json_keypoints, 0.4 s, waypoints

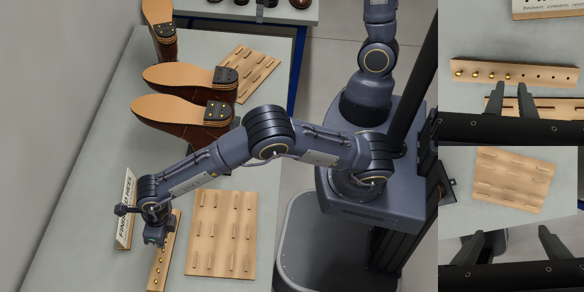R 441 -322 293, 0 1 -100, 1 -100 -1, 82. L 529 447 81, 0 -1 -100, 12 -99 1, 20. Base. Camera 211 971 1189, 18 -61 -77, -96 -27 -1
{"right": {"points": [441.0, -322.6, 412.8, 441.0, -270.9, 293.1, 441.6, -373.0, 292.5]}, "left": {"points": [529.1, 448.1, 200.8, 531.2, 427.5, 80.9, 526.3, 467.1, 80.7]}, "base": [0.0, 0.0, 0.000]}

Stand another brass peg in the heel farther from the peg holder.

{"right": {"points": [441.1, -322.9, 412.8, 440.9, -271.1, 293.1, 441.6, -373.2, 292.4]}, "left": {"points": [529.7, 453.9, 184.3, 532.4, 434.0, 64.3, 527.5, 473.6, 64.3]}, "base": [0.1, -0.1, 0.000]}
